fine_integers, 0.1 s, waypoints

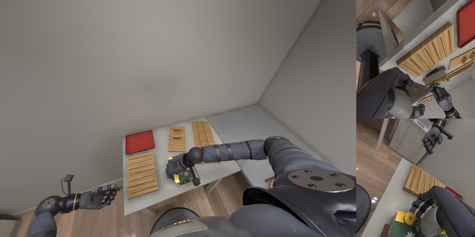R 334 -71 74, 1 0 -100, 20 98 0, 7, tips 5 33 123, 22 54 121, 1 56 125, -10 42 57, -22 42 51. L 345 201 151, 0 -99 17, 0 17 99, 19, tips 15 -23 124, 15 -71 125, 7 -43 74, -10 -40 66, -21 -39 59. Base. Camera 126 -25 771, 64 -21 -74, -31 -95 0
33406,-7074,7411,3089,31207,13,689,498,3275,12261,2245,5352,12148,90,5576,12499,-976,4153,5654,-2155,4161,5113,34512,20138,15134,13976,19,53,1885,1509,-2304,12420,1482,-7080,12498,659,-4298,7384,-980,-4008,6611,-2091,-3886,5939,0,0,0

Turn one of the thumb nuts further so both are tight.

33167,-7194,7192,5090,30951,-49,26,1727,5789,11328,2226,5332,12098,493,4231,11813,-963,4141,5670,-2121,4167,5090,34545,20084,15187,13993,-26,61,1871,1521,-2281,12422,1467,-7050,12491,654,-4312,7410,-989,-4036,6578,-2059,-3889,5956,-5,-3,-3
